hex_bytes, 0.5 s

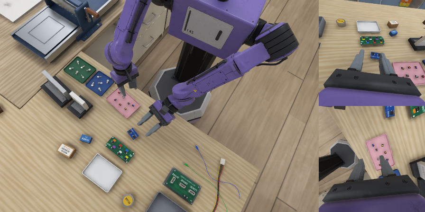R -59 794 383, 11 98 -17, -79 -1 -61, 46. L 14 813 220, -67 53 -52, -61 0 79, 45. Camera 889, 8 93 36, 100 -9 0

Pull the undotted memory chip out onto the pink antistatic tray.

7FA7EB7B4800800800840800800800800800800868
